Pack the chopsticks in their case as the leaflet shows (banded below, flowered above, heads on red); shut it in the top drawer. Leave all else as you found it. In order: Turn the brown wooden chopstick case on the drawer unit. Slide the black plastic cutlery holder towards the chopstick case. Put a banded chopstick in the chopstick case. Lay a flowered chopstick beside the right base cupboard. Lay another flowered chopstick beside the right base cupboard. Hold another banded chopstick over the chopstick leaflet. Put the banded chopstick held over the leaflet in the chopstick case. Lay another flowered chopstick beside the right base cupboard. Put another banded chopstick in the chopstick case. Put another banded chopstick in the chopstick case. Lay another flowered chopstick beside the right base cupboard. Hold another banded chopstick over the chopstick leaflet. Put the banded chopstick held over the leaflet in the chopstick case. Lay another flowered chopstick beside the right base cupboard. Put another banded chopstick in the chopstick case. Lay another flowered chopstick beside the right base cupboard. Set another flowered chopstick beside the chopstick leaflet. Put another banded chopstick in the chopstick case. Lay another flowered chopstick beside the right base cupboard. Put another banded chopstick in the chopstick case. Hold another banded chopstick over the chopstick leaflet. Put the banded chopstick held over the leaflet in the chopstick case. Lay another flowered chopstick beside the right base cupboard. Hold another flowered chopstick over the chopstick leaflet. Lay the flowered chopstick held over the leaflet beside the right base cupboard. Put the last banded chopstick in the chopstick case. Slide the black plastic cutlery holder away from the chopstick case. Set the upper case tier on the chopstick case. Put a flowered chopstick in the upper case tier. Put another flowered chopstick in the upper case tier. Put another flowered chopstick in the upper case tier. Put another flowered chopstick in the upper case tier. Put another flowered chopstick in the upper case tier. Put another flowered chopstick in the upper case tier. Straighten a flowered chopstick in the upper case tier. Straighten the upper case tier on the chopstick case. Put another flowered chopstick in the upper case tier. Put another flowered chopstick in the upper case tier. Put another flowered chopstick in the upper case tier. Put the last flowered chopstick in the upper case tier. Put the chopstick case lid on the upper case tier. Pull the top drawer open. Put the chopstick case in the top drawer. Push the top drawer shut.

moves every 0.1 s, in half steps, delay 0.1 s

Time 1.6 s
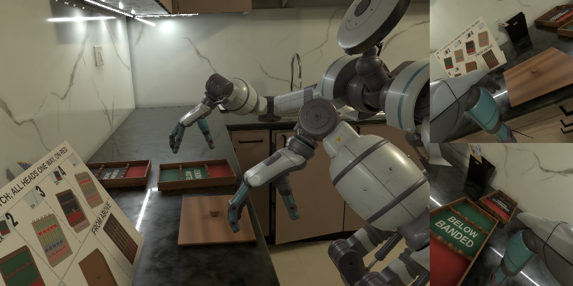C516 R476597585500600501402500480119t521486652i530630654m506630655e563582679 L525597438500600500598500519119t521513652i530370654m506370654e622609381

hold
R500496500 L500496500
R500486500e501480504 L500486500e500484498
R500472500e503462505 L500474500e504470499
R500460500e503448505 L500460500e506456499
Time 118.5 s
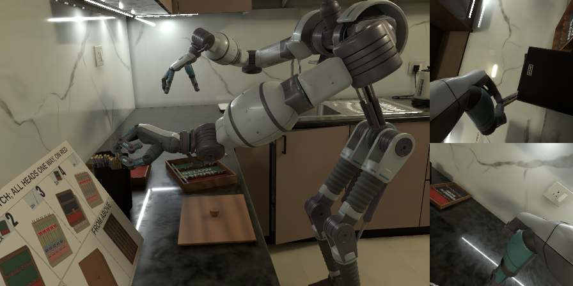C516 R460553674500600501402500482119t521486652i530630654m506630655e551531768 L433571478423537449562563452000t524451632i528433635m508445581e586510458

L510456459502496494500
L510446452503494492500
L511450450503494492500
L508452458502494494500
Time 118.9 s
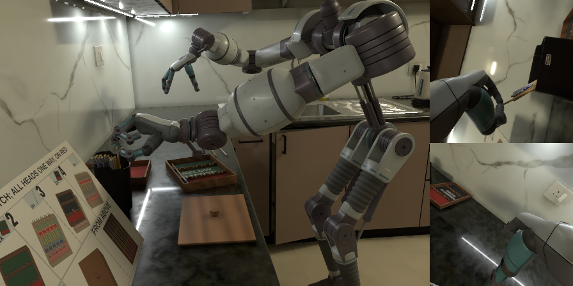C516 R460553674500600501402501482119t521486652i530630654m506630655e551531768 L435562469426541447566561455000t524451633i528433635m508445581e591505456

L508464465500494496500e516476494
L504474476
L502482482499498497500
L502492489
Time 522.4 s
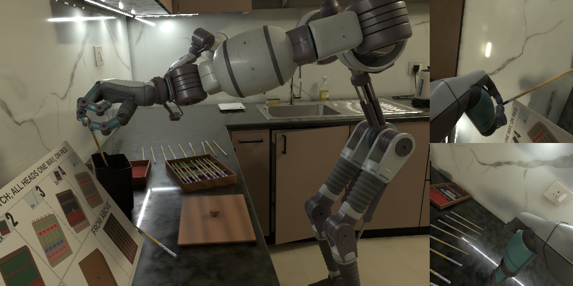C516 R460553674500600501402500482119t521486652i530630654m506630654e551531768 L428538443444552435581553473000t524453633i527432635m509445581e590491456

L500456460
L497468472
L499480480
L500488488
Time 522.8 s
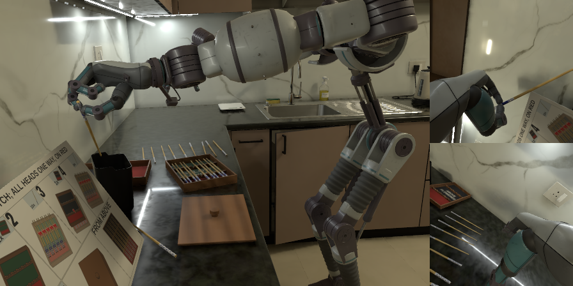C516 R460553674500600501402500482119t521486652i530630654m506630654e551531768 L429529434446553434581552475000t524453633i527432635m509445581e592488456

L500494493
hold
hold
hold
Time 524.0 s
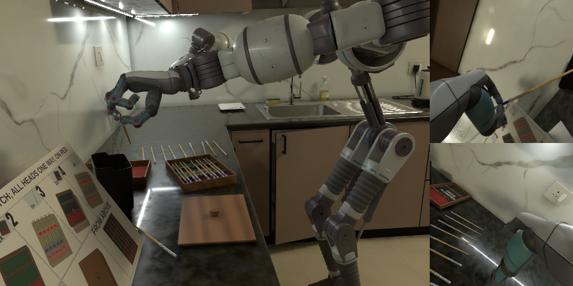C516 R460553674500600501402501482119t521486652i530630654m506630654e551531768 L444542457451571449584553494000t524453633i527432635m509445581e601489453

L549546579524494492500
L549552579524492489500
L545550577524492489500e497502501
L545552577522492488500e494502501
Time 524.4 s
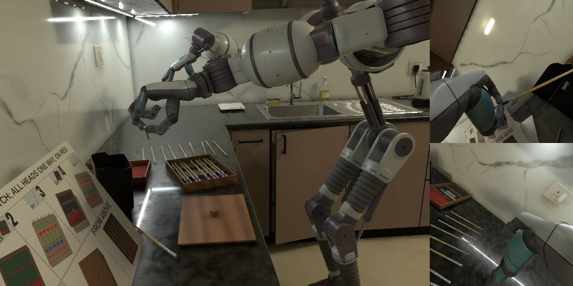C516 R460553674500600501402500482119t521486652i530630654m506630654e551531768 L455552474458581459587549507000t524453633i527432635m509445581e603490452

L545552577520492487500e492502502
L546554575520492487500e485504505
L545552574520492487500
L546556575520492484500
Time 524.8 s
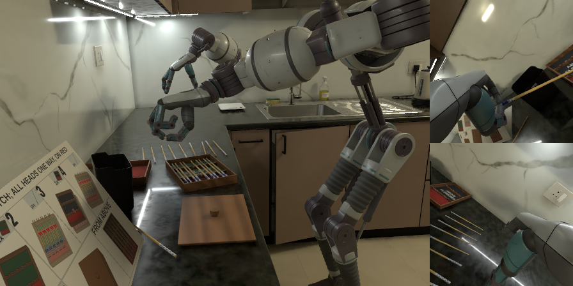C516 R460553674500600501402500482119t521486652i530630654m506630654e551531768 L465564490467589470590540518000t524453633i527432635m509445581e602491452

L544556576518492483500
L544556576517492485500e470504509
L545558574515492484500e467502510
L543556573514492483500e460506514
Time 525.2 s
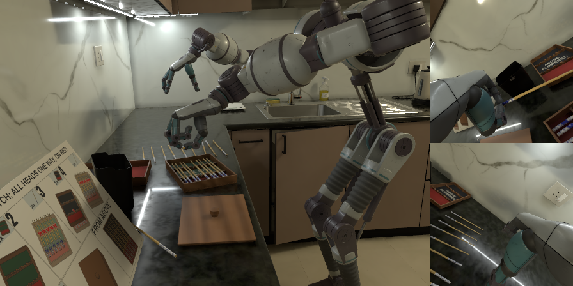C516 R460553674500600501402500482119t521486652i530630654m506630654e551531768 L475576506478596480592527528000t524453633i527432635m509445581e597493454

L543558573514492483500e460514514
L543558573514492483500e455512518
L543562573512492482500e452514519
L541560572511494483500e450516522
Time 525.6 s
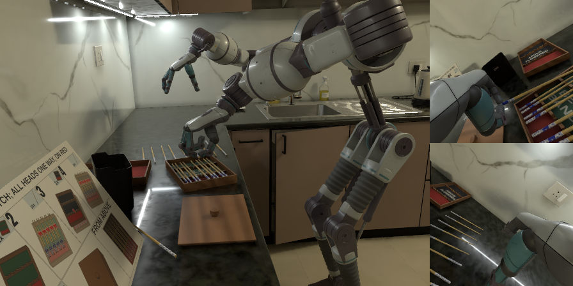C516 R460553674500600501402501482119t521486652i530630654m506630654e551531768 L485588521491599488593513535000t524453633i527432635m509445581e589495456

L539554566508494484500
L533548555507496485500
L519534534
L508524513502498497500
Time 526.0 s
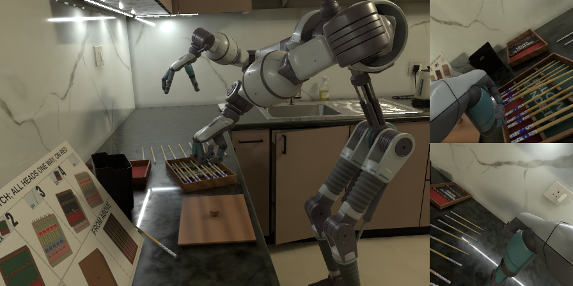C516 R460553674500600501402500482119t521486652i530630654m506630654e551531768 L492599534501600494592501539000t524453633i527432635m509445581e580499461

L500514500
L499508497
L500506500
hold
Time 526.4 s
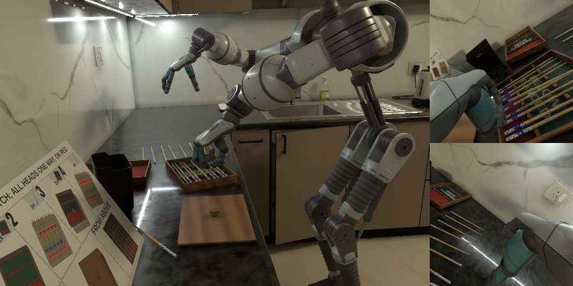C516 R460553674500600501402500482119t521486652i530630654m506630654e551531768 L493602535502600494592500540000t524453633i527432635m509445581e578501462

hold
hold
L488518497498494499500e482504510
L477536495498488499500e465512520
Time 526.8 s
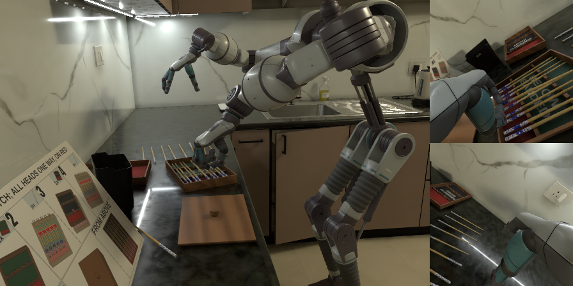C516 R460553674500600501402500482119t521486652i530630654m506630654e551531768 L493602535502600494592501540000t524453633i527432635m509445581e578501462

L479538496498490499500
L488526497497496501500
L497516498
L502512501
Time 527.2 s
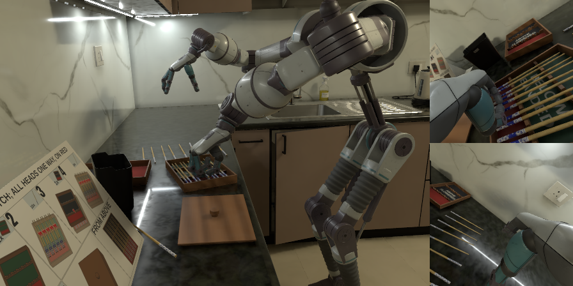C516 R459553674500600501402501482119t521486652i530630654m506630654e551531768 L489609534503600493589501545000t524453633i527432635m509445581e573504465

hold
hold
hold
Lt500498499i500501499
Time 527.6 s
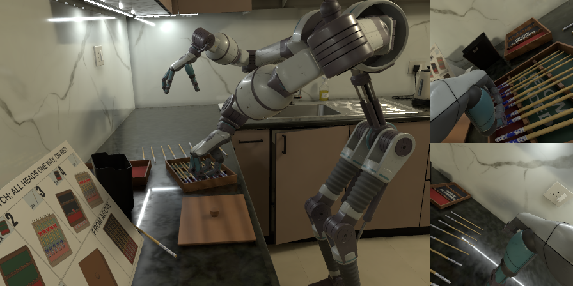C516 R460553674500600501402500482119t521486652i530630654m506630654e551531768 L489610534503600493589501545000t524453633i527432635m509445581e572505465

Lt501500500i500501500
Lt500501500i500499500
hold
Lt500501500i500499500
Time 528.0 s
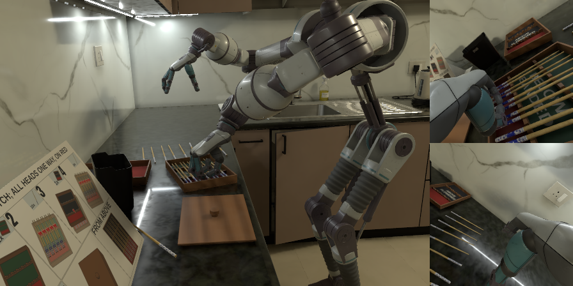C516 R460553674500600501402500482119t521486652i530630654m506630654e551531768 L489610534503600493589501545000t524454633i527431636m509445581e572505465

Lt500502500i500498500
Lt500505500i499496500
Lt500504500i499496500m500500501
Lt500502500i499496500m500501506
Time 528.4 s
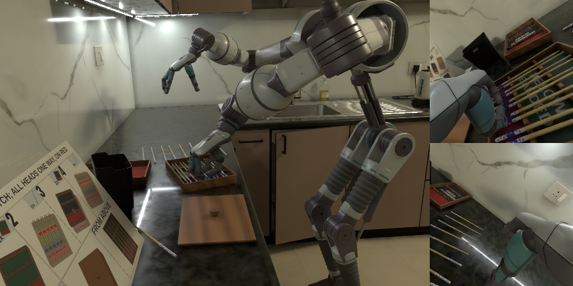C516 R460553674500600501402500482119t521486652i530630654m506630654e551531768 L489610534503600493589501545001t524457633i527428635m509445581e572505465

Li500498500m500500507
L500492500m500500507
L500478500m500500505
L502456501m499500504e509476494
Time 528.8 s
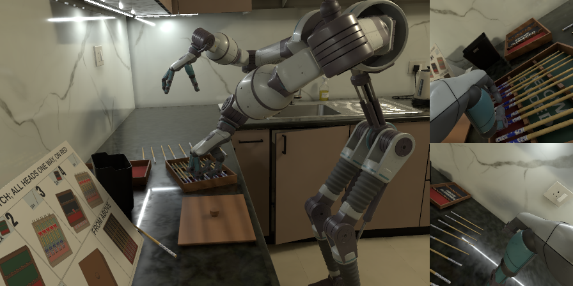C516 R460553674500600501402500482119t521486652i530630654m506630654e551531768 L489609534503600493589501545003t524459633i527425636m509445589e572505465

L503438502e512466493
L513432506m500500502e514466493
L523436512e519474489
L529450514m500500501e514478493
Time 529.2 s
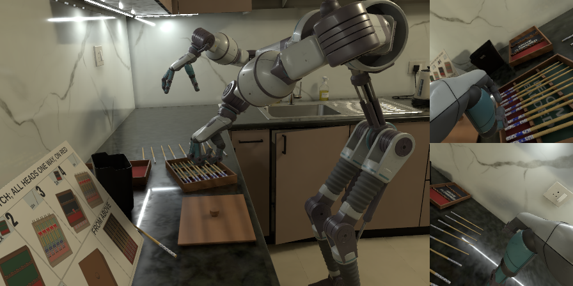C516 R460553674500600501402500482119t521486652i530630654m506630654e551531768 L491597535502600493589501545003t524458633i527425636m508446592e575499463

L523462512
L516476508
L509486504
L503492502
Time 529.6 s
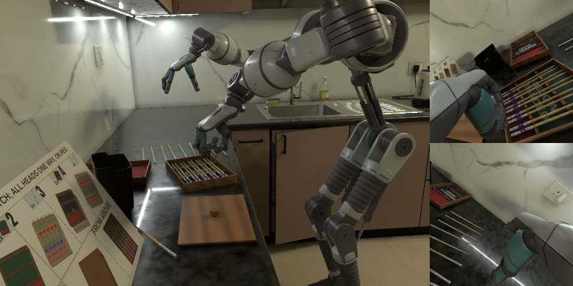C516 R460553674500600501402500482119t521486652i530630654m506630654e551531768 L496590537502600493589501545003t524458633i527425636m508446593e578495462

hold
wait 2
Lt500501501i499498502m500500501
Lt500510511i498487513m499499514
Lt500529519i499469519m499487538
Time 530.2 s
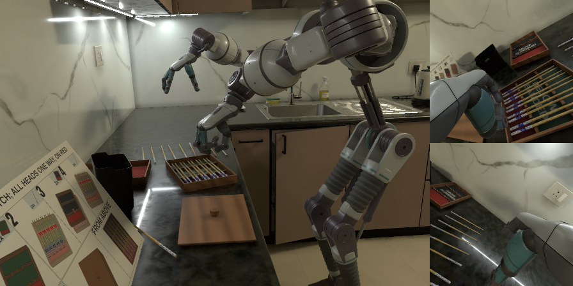C516 R460553674500600501402500482119t521486652i530630654m506630654e551531768 L496589538503600493589501545003t524459633i527425636m508446593e578495462

Lt498545518i504455515m499452556
Lt498543508i506463506m500428546
Lt499529500m502437523
Lt499513498i505490498m502469503
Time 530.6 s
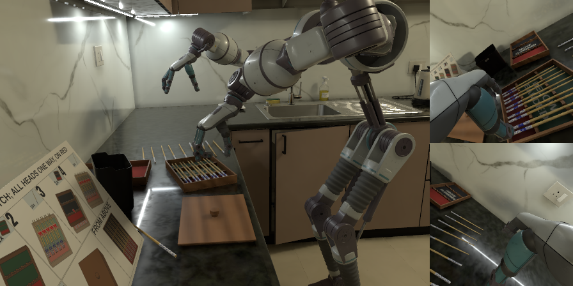C516 R460553674500600501402500482119t521486652i530630654m506630654e551531768 L496589538503600493589501545087t523500654i528380655m507405650e578495462

Lm501488500
hold
hold
hold
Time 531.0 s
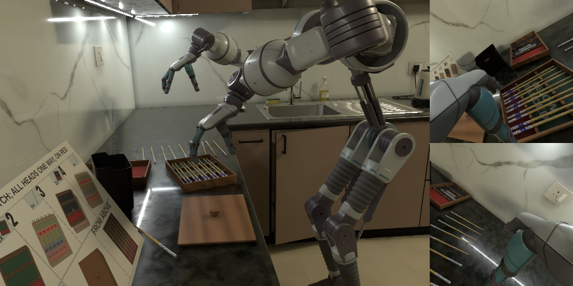C516 R460553674500600501402500482119t521486652i530630654m506630654e551531768 L496589538503600493589501545119t522513652i533371654m509370655e578495462

L470482488t500497501i500507501m500504500
L440462475500502500500t500494501i500511501m500507499e494476506
L422452469500504500500t500491501i500513501m500510500
L424456470500504500500t500489501i500511500m500511500
